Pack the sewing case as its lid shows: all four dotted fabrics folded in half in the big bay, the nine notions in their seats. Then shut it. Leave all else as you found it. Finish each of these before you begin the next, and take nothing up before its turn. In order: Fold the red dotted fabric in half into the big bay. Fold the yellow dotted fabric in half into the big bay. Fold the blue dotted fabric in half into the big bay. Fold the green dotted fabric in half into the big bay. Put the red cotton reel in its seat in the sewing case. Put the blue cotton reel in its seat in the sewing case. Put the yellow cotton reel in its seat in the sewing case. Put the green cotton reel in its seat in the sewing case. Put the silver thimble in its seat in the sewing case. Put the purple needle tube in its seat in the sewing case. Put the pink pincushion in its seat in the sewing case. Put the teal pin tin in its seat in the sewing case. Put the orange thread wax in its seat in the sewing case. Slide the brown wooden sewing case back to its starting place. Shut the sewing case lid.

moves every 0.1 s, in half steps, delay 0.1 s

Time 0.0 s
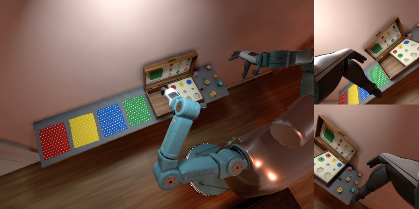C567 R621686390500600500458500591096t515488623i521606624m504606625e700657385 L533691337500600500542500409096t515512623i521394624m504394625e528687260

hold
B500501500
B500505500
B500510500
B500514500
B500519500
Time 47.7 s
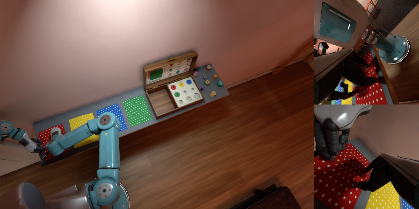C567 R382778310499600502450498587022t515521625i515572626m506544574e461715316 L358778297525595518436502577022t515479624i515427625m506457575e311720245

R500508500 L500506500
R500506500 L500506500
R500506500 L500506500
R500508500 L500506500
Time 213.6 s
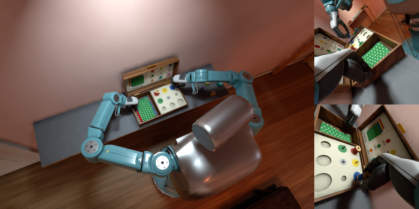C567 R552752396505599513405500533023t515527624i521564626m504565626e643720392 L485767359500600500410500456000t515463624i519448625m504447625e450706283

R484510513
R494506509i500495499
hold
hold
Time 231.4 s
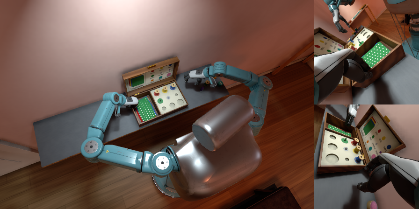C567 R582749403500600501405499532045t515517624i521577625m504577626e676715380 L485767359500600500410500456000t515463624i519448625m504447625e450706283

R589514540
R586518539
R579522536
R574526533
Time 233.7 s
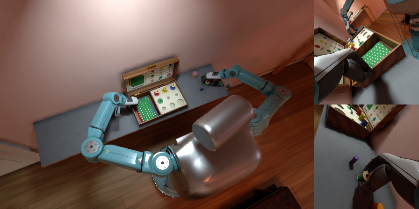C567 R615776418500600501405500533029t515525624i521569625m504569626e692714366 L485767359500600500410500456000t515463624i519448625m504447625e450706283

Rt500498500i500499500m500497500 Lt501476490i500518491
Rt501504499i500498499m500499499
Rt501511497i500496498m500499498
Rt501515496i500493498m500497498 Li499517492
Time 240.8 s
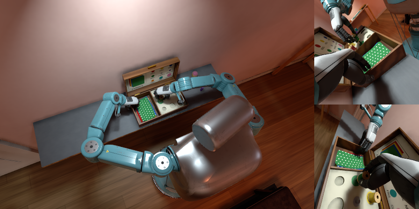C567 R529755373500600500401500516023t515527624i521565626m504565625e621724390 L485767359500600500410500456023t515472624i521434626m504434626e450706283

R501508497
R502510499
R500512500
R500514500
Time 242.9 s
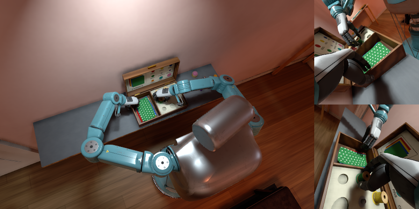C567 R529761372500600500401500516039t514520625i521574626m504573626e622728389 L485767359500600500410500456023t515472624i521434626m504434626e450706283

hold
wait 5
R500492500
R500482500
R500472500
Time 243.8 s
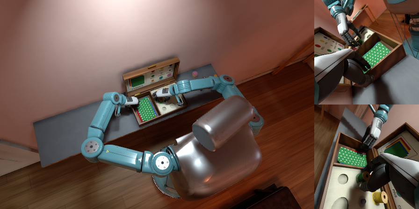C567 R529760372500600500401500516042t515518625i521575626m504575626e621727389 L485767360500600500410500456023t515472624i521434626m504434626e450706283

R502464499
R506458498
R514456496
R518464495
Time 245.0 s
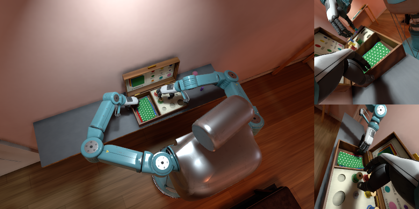C567 R537747373500600500401500517038t515521624i521573626m504574625e627721392 L485767359500600500410500456023t515472624i521434626m504434626e450706283

R567502547500508500500t500503500i500497500m500498500
R573502552500508500500t500506499i500495499m500497500
R574502554500510500500t500499500i500500499m500499500
R576504553500510500500i500502500
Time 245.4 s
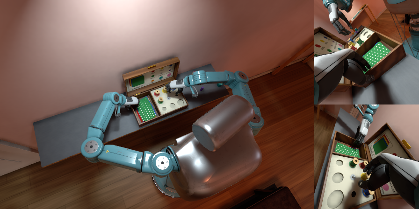C567 R551748384499600500403499523029t516526624i521568625m504571625e644721391 L485767360500600500410500456023t515472624i521434626m504434626e450706283

R575504551500510500500
R574504554499512498500
R573504552499512498500
R574504554500512500500e573482476
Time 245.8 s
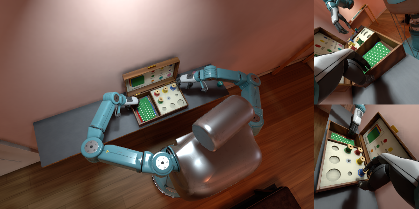C567 R567748395500600500405500531034t515522624i521571625m504572625e660720387 L485767359500600500410500456023t515472624i521434626m504434626e450706283

R575506556500514500500
R579508558502516499500
R582510559502516499500
R582512559499516498500
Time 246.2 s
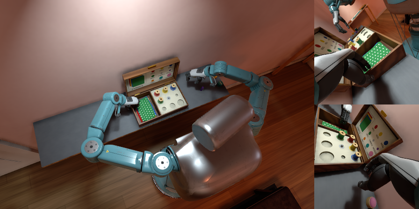C567 R583750407500600501409499541035t515522624i521571625m504572625e675716381 L485767359500600500410500456023t515472624i521434626m504434626e450706283

R582514559499518498500
R579518558500518500500
R575522556500518500500
R566524552500520500500
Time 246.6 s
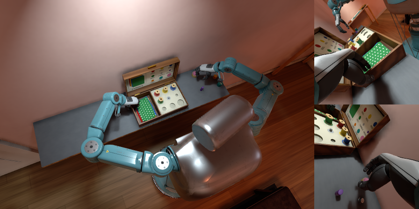C567 R600754419500600500415500552035t515522624i521571625m504572625e685714374 L485767359500600500410500456023t515472624i521434626m504434626e450706283

R557528546500520500500
R546542541502520499500
R537554538502518499500
R523562528500514500500
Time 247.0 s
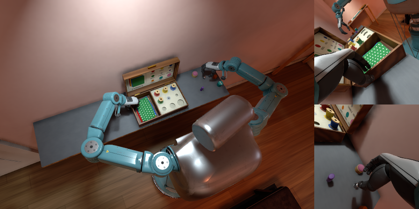C567 R609761427500600500422500563035t515522624i521571625m504572625e688713371 L485767359500600500410500456023t515472624i521434626m504434626e450706283

R513566516500510500500
R505558504
R501546502
R500536500e497504502
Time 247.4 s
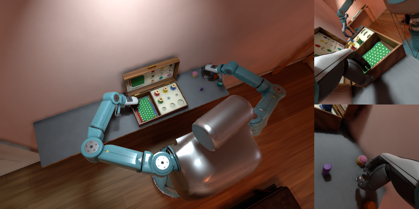C567 R612773430500600500426500567035t515522624i521571625m504572625e687717370 L485767360500600500410500456023t515472624i521434626m504434626e450706283

R499530498
R500516500
hold
R500502500
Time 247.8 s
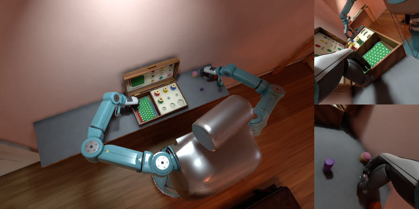C567 R612778430500600500426500567035t515522624i521571625m504572625e687718371 L485767360500600500410500456023t515472624i521434626m504434626e450706283

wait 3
Rt500505500i500495500m500495500
hold
Rt500505500i500495500m500495500
Rt500504500i500495500m500495500
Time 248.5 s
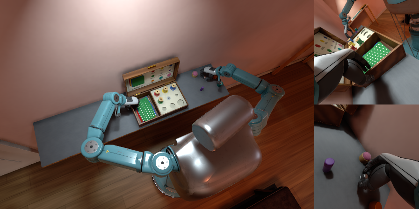C567 R612778430500600500426500567026t515526624i521567625m504567625e687718371 L485767360500600500410500456023t515472624i521434626m504434626e450706283

Rt500504500i500495500m500495500
Rt500504500i500495500m500495500
Rt500504500i500495500m500495500
Rt500504500i500495500m500495500
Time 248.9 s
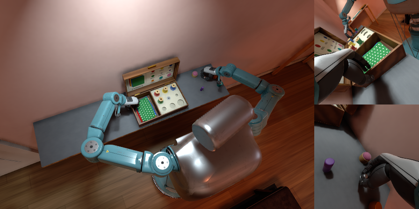C567 R612778430500600500426500567016t516531624i521561626m504561625e687718371 L485767359500600500410500456023t515472624i521434626m504434626e450706283

Rt499500500m500495500
Ri500500499m500497500
Rt500505499i500497499m500499499
Rt501511497i500495498
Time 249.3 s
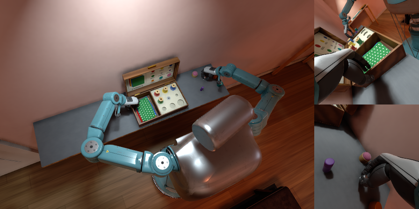C567 R612778430500600500426500567013t515530625i521559625m504557626e687718371 L485767359500600500410500456023t515472624i521434626m504434626e450706283

Rt501508498i500496499
Rt500507498i500496499m500498499
Rt500507498i499495498m500497498
hold
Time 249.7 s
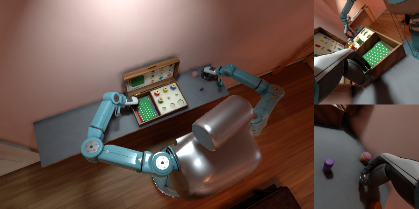C567 R612778430500600500426500567011t516533624i522558625m504559625e687718371 L485767359500600500410500456023t515472624i521434626m504434626e450706283

hold
Rt500508498i500495499
hold
hold
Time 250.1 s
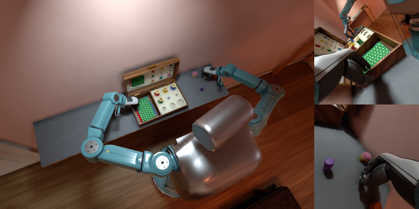C567 R612778430500600500426500567011t515533624i521558625m504558625e687718371 L485767359500600500410500456023t515472624i521434626m504434626e450706283

hold
R500486500t501509497i499494498m501497499
R500472500
R499456498
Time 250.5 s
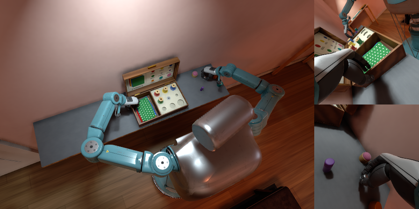C567 R612776430500600500426500567010t516533624i521558626m504559625e687717371 L485767360500600500410500456023t515472624i521434626m504434626e450706283

R498448497m500496499
R498450494
R494458492
R482462481500496500500t500510498
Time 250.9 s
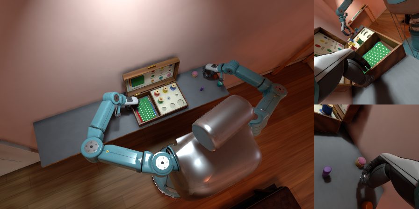C567 R612767429500600500426500567010t516533624i521558625m504558625e688714370 L485767359500600500410500456023t515472624i521434626m504434626e450706283

R469464468500492500500
R456466455500486500500
R443468446500484500500i500493498
R432470437500482500500
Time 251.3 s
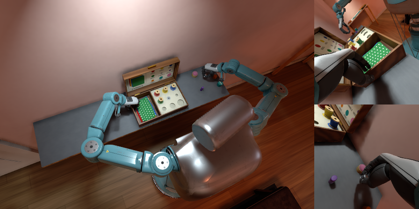C567 R606760423500600501422499563010t516533625i521558626m504558625e687713371 L485767359500600500410500456023t515472624i521434626m504434626e450706283

R425472430498480501500
R419474429498478501500
R417478428500478500500e446512538
R415484429500480500500e438512541
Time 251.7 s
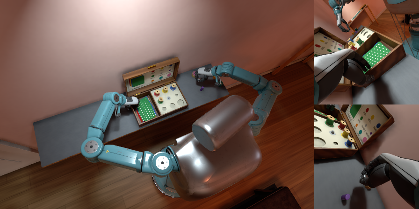C567 R591754409499600500414499551010t515533625i521557626m504558625e681716377 L485767359500600500410500456023t515472624i521434626m504434626e450706283

R415488434500480500500
R419494439498482501500
R420496445498484501500
R414500446500486500500
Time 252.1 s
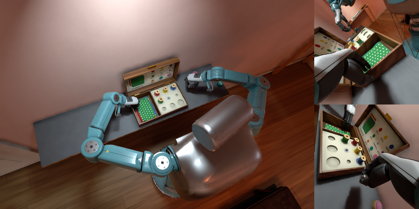C567 R573751395500600500408500538010t515533625i521557626m504558625e667719385 L485767360500600500410500456023t515472624i521434626m504434626e450706283

R409502445500486500500
R410504447500486500500
R418504451500488500500
R437506463501492502500
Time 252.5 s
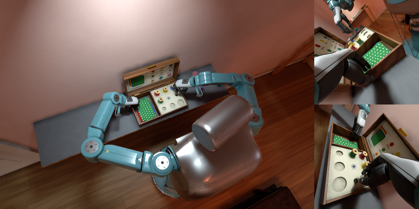C567 R553752382500600500404500527010t515533625i521557626m504558625e642724391 L485767360500600500410500456023t515472624i521434626m504434626e450706283

R459508477499496503500
R475518488498498501500
R483528497
R491530501
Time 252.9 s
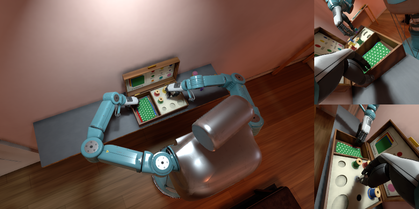C567 R544754378500600500403500525010t515533625i521557626m504558625e636726390 L485767360500600500410500456023t515472624i521434626m504434626e450706283

R495524503
R498514501
hold
hold
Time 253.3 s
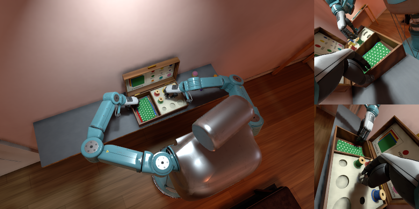C567 R543759378500600500403500525010t515533625i521557626m504558625e636728390 L485767360500600500410500456023t515472624i521434626m504434626e450706283

Rt501510497
hold
hold
R499500503
R499502503
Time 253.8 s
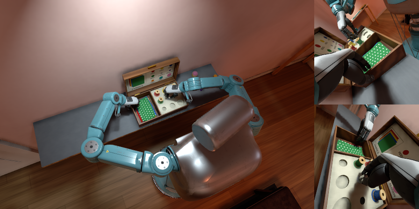C567 R543759378500600500403500525010t516533625i521557626m504558625e636728390 L485767359500600500410500456023t515472624i521434626m504434626e450706283

R499504503
R500508500e503496501
R500510500
R500512500
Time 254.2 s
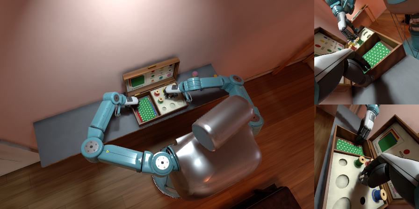C567 R543760379500600500403500525010t516533624i521557626m504558625e636728390 L485767360500600500410500456023t515472624i521434626m504434626e450706283

R500516500 L500500500
R500514500
R500512500
R500510500
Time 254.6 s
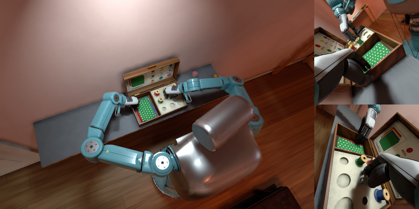C567 R543763379500600500403500525010t516533624i521557626m504558625e637729389 L485767359500600500410500456023t515472624i521434626m504434626e450706283

hold
hold
hold
Rt501505499i499497499m500498499
Rt500499500i500499500m500499500
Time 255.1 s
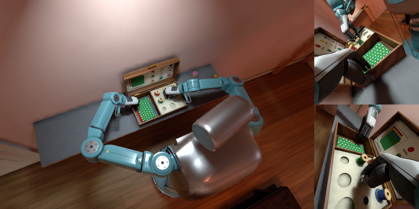C567 R543764379500600500403500525010t516533625i521557626m504558625e637730389 L485767359500600500410500456023t515472624i521434626m504434626e450706283

Ri500501500m500501500
Rt500499500i500502500m500502500
Rt500499500i500502500m500503500
Rt500498500i500503500m500503500
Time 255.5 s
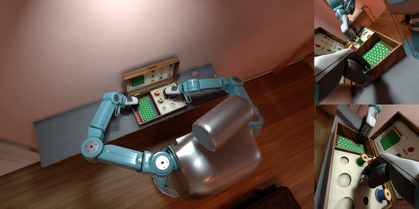C567 R543764379500600500403500525014t516531625i521559626m504560626e637730389 L485767360500600500410500456023t515472624i521434626m504434626e450706283

Rt500493500i500509500m500508500
Rt500495500
hold
hold
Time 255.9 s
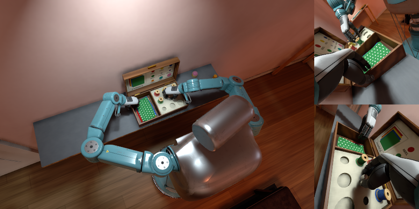C567 R543764379500600500403500525027t515526625i521568626m504568626e637730389 L485767359500600500410500456023t515472624i521434626m504434626e450706283

hold
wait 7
R500492500
R500482500
R500470500
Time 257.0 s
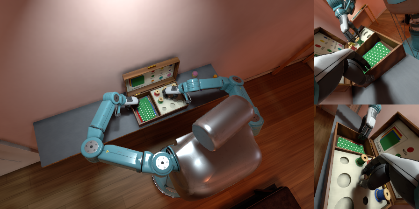C567 R543762379500600500403500525028t515526625i521569626m504568626e636729389 L485767360500600500410500456023t515472624i521434626m504434626e450706283

R500462500
R506456498
R511454498
R518460498
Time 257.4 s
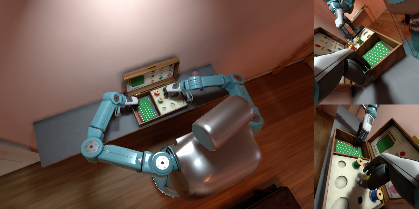C567 R544754378500600500403500525028t515526625i521569626m504568626e636726391 L485767360500600500410500456023t515472624i521434626m504434626e450706283

R518470498
R512484500
R504494499
hold
